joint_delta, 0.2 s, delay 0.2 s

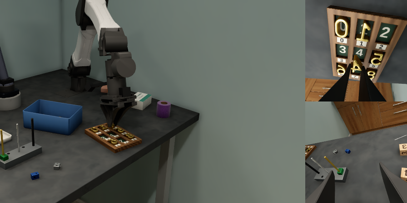R joints -64 -34 163 37 21 115, 277 -351 121, 87 34 -36, 28 -94 -19, 75. L joints 31 32 79 51 91 15, 438 66 52, 28 -14 -95, 28 96 -6, 18. Camera 1101 -744 553, -50 78 -37, 82 56 8

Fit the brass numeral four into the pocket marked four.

L500507509483500495490
